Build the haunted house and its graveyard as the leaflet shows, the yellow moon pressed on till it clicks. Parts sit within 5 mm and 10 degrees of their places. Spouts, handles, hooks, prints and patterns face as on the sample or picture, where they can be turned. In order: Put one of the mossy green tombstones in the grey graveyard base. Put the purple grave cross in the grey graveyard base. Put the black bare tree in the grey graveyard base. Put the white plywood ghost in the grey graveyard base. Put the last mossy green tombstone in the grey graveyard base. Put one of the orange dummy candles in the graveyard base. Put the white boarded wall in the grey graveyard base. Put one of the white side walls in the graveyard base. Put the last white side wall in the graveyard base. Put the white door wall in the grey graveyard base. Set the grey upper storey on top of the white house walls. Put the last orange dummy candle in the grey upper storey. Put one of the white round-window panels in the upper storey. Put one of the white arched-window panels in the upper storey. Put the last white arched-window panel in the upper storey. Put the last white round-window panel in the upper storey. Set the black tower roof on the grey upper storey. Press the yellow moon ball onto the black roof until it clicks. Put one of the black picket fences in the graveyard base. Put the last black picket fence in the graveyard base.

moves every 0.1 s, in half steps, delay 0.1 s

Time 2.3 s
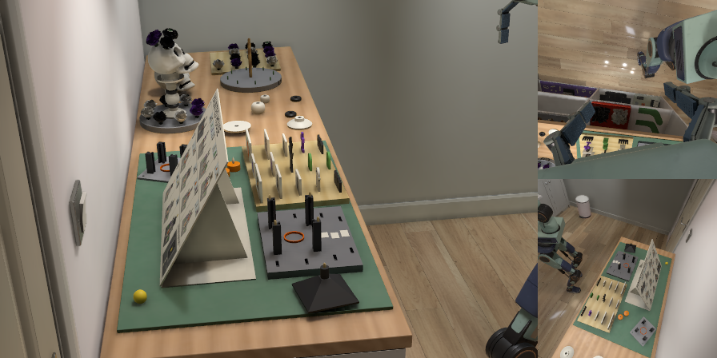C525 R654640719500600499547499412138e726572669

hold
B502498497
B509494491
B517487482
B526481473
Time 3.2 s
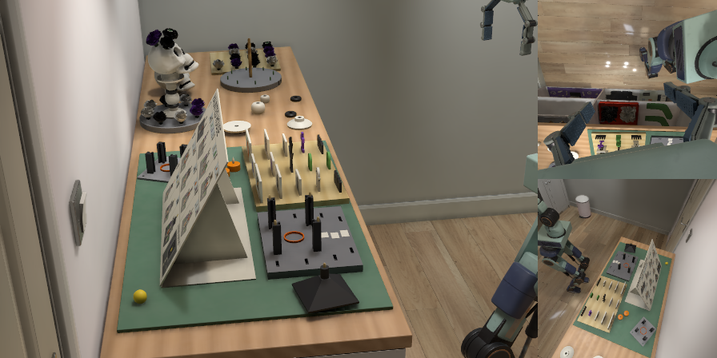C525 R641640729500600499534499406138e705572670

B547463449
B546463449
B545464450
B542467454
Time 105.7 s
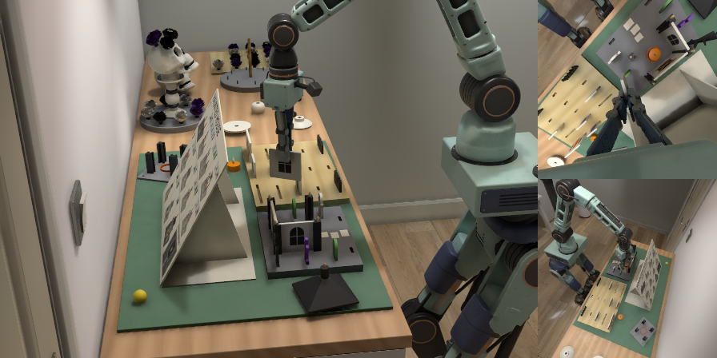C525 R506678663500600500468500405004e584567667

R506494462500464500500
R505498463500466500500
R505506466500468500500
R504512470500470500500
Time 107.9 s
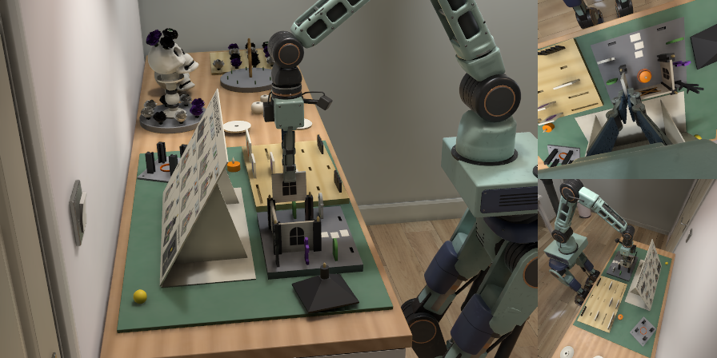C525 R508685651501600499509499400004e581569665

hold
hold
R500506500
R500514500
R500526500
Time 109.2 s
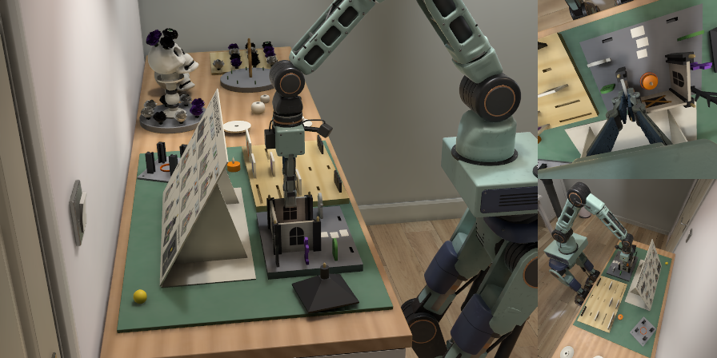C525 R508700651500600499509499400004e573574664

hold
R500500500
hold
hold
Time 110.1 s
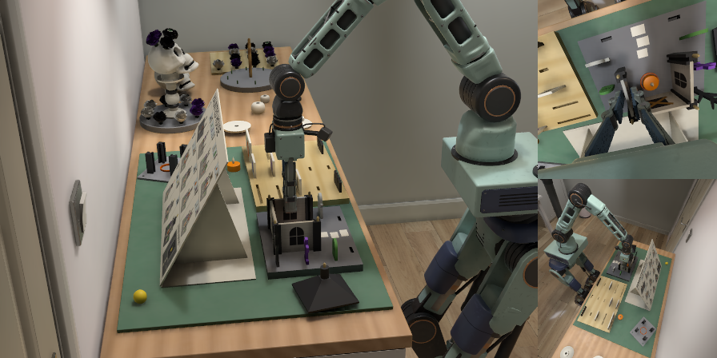C525 R507701651501600499509499400018e573574664

R499460504500502500500
R497454514500508500500
R492460537500518500500
R484468560500526500500
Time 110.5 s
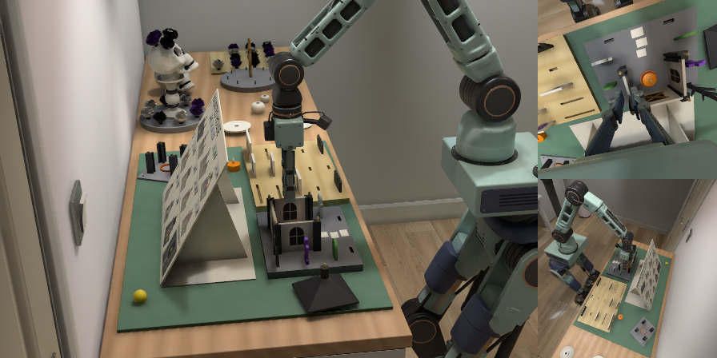C525 R507692655500600499502499400018e577571665

R479478577500532500500
R479484585500536500500
R482488585501538499500
R479488585501538499504
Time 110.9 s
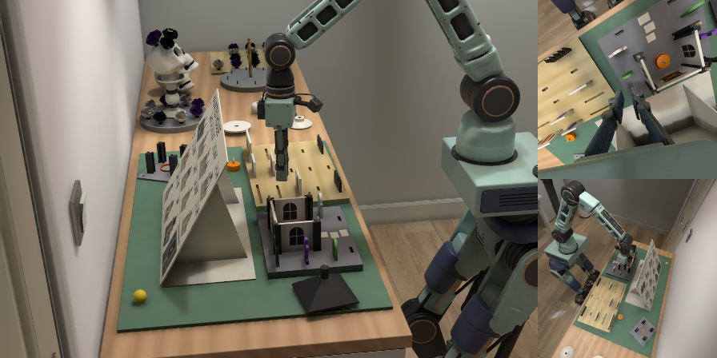C525 R503688670500600499479499402018e577571670

R479492585500536500500
R479494585501536501500
R479496585501536501500
R479496585500536500500
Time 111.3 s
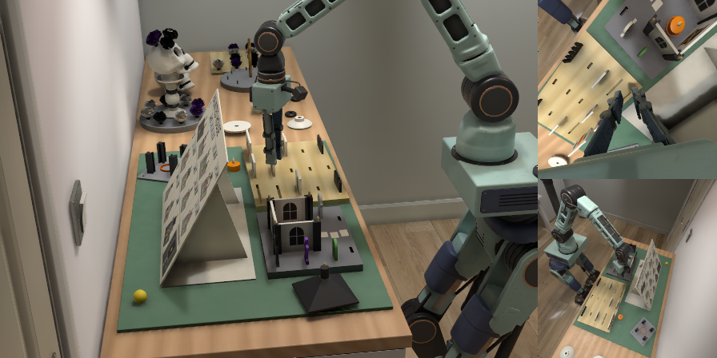C525 R498686690500600499450499413022e573573674

R479498588500536500500
R480500587501536501500
R479500585501536501500
R479502585501536499500
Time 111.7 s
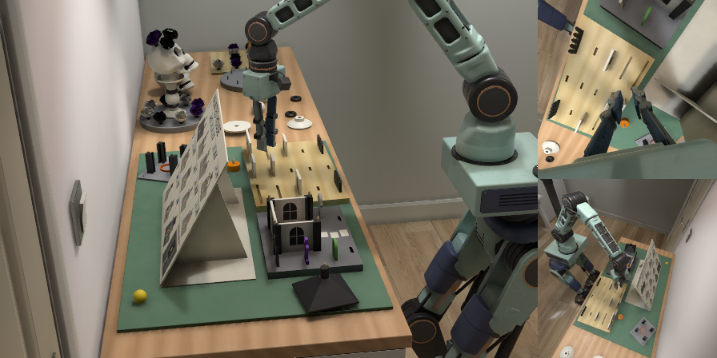C525 R494686707500600499431499428022e567578680

R478502587500536500500
R479504585501536501500
R482506585501536501500
R480508584501536501500
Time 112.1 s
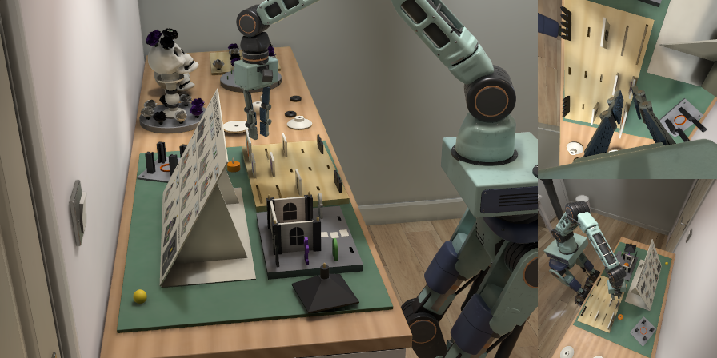C525 R490687726500600499414500449022e560585687

R479510585501536501500
R478512584501538501500
R480518581501536501500
R483522570500530500500
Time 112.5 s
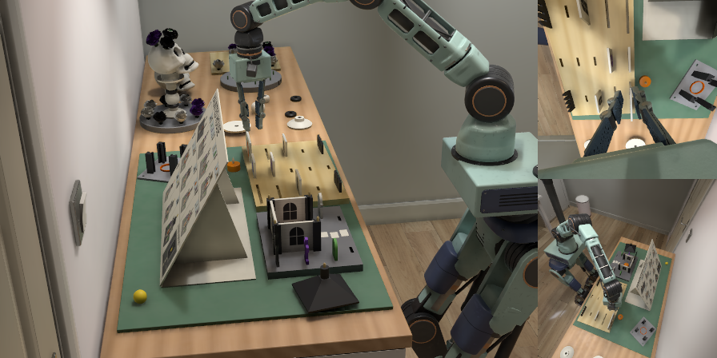C525 R486689744500600500403500475022e553595696

R488524547500522500500
R492522526501512501500
R499512510501506501500
R499502501
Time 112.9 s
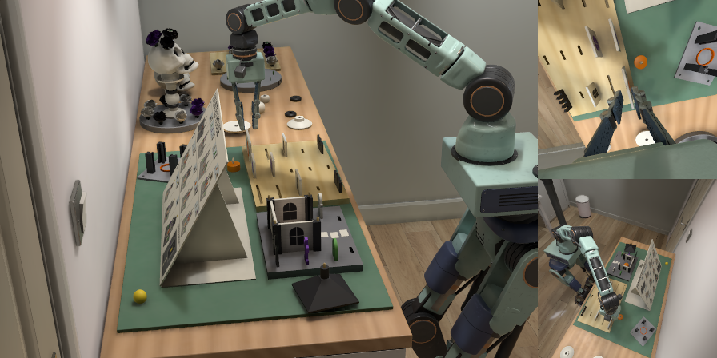C525 R483694753500600500401500489022e550601701

hold
R499500499
R500502500
R500510500
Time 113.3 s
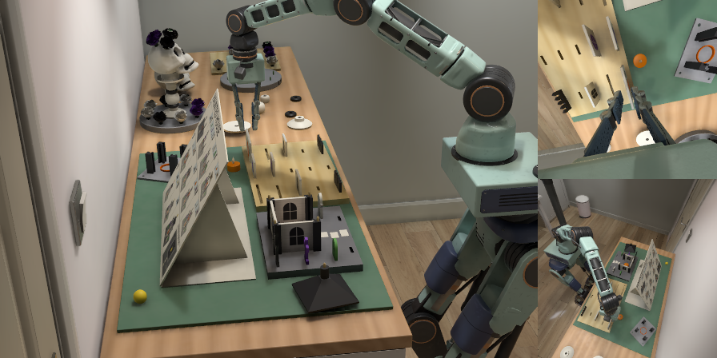C525 R483694753500600500401500489022e550601701

R499520499501498501500
R497534497
R499542496499498501500
R499538499
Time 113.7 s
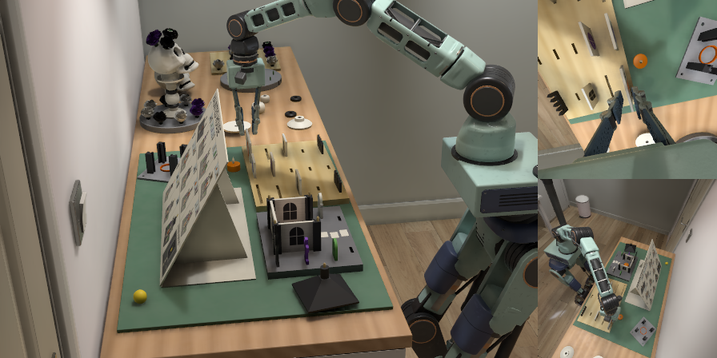C525 R483699753499600500401499488022e549603701

R501528501500500500478
R500514500
hold
R500502500
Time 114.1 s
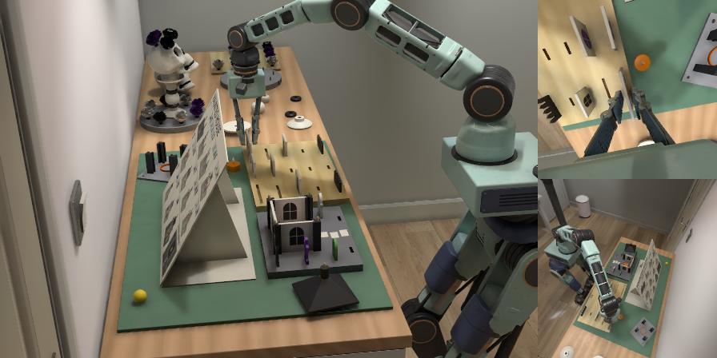C525 R483705753499600500401499488011e548604701

hold
hold
hold
hold
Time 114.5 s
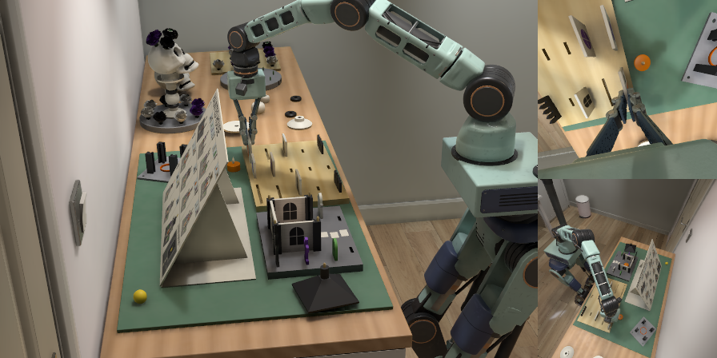C525 R483705753499600500401499488004e548604701

R500488500
R500472500
R504452496
R510440487
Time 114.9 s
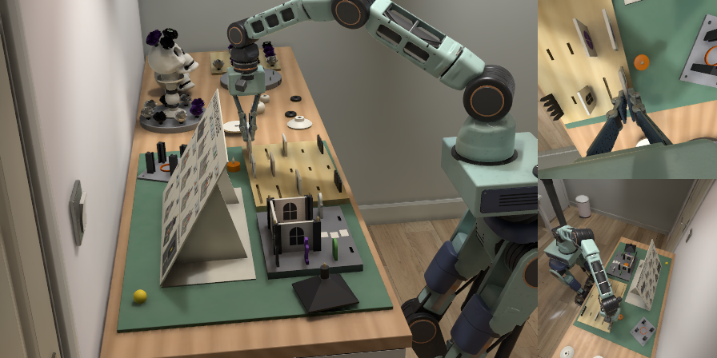C525 R484698752499600500401499488004e550602700

R523434467
R539436445
R547444428
R551454421
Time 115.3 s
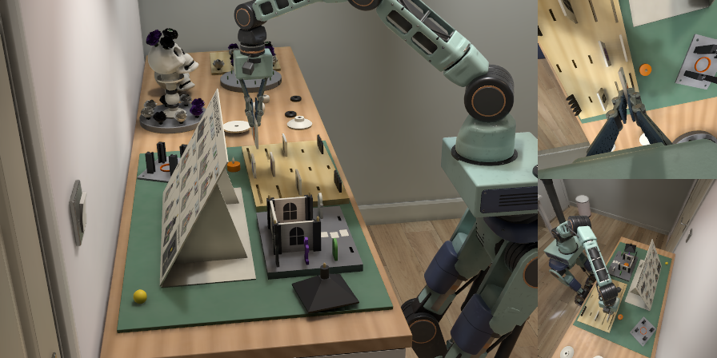C525 R492685739498600500401498488004e558588691

R552464414499502499500
R551472413
R546476409
R545478407
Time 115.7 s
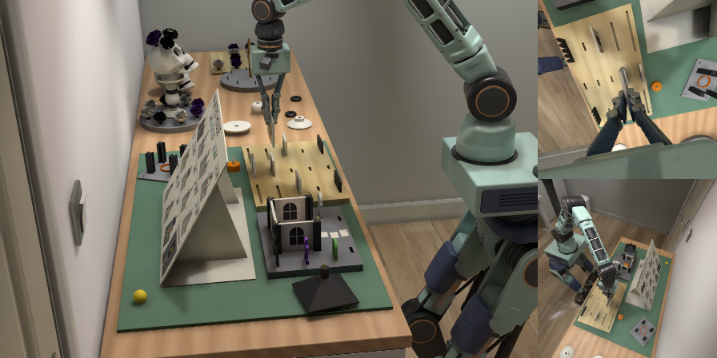C525 R501679722498600500401498489004e572575680

R542482404
R541486403
R536488402499502499500
R533488402
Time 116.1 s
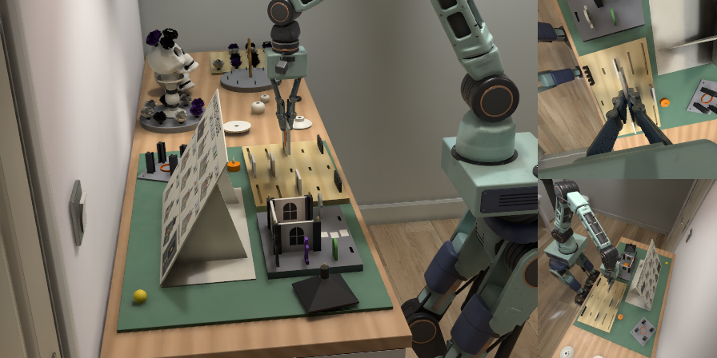C525 R511675699498600500401498490004e585567672

R531492399
R528494399497500497500
R523496398
R519498396499502499500
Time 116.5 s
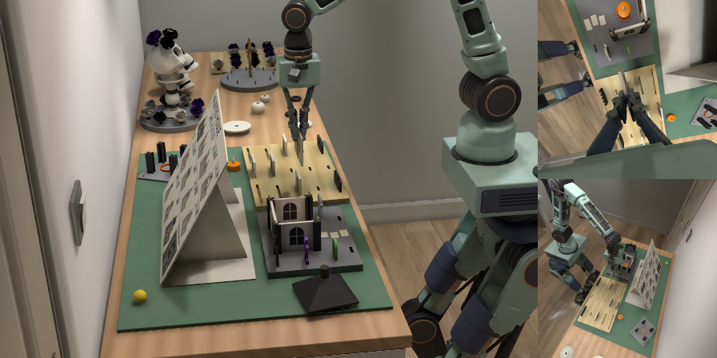C525 R516674677500600500401500490004e593564668

R518500392
R515502395
R512506395
R508510397497502500500
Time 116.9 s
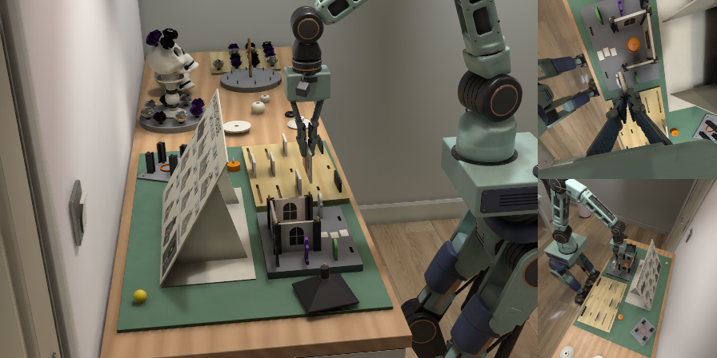C525 R519675657500600500400500490004e596563664

R505516405
R504520418
R502520443
R501520470
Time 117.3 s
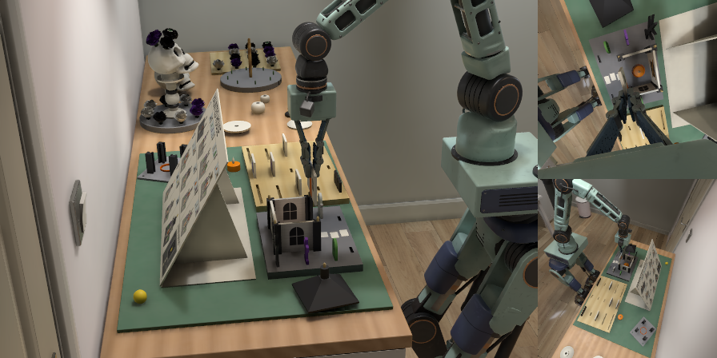C525 R520679638500600500400500491004e593565659

R500512489
hold
hold
hold
R499502501
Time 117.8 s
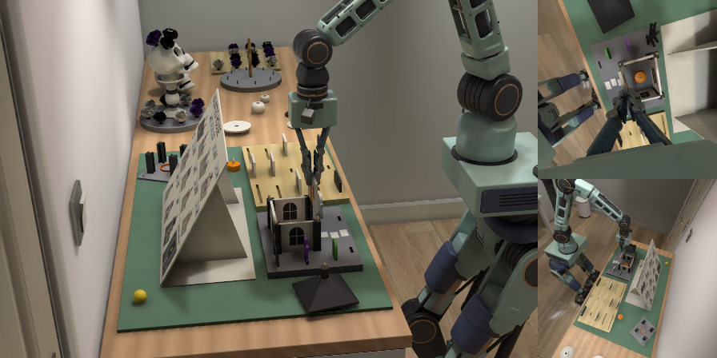C525 R520680638500600499400500491004e593565658

R499506501
R497510500501500499500
R500510500
R500510500
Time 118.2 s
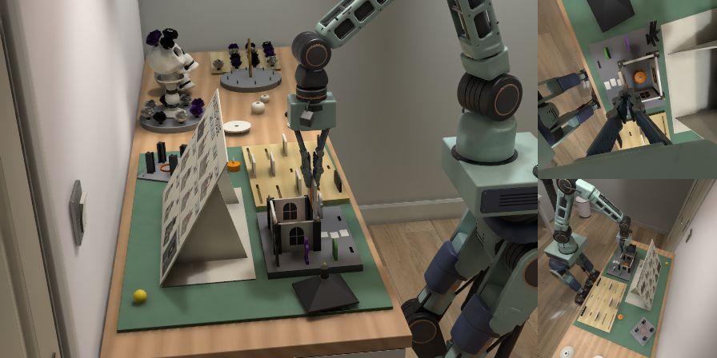C525 R519682638500600500400500491004e591566657

R500508500501500501500
R500510500
R500510500
R500510500
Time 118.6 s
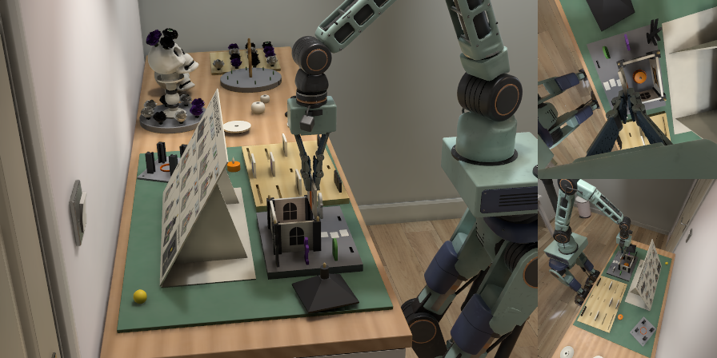C525 R519684638500600501400500491004e591566657

R500510500
hold
R500502500
hold
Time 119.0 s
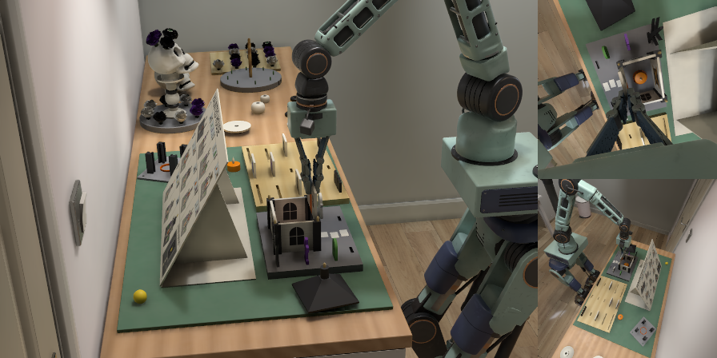C525 R519685638500600501400500491004e590567656

hold
R500506500
R500514500
R499526501
R499536501
R500542500
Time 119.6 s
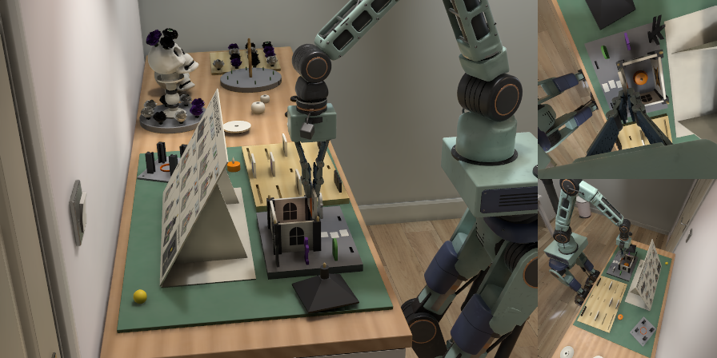C525 R519690638500600500400500491004e587568655

R500544500
R499544501
R500540503
R501528501
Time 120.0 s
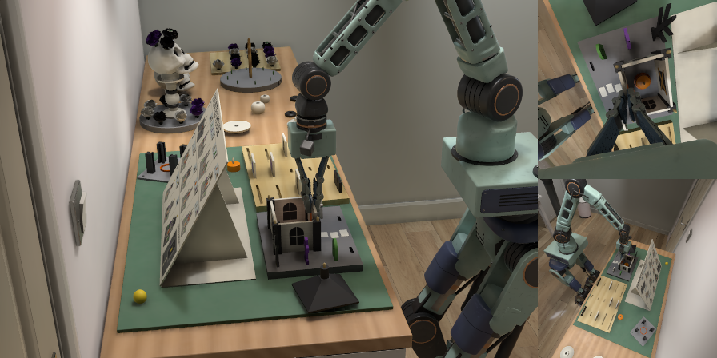C525 R519700638500600501400500491004e582571653

R501518501500500500512
R499510501
hold
R500504500
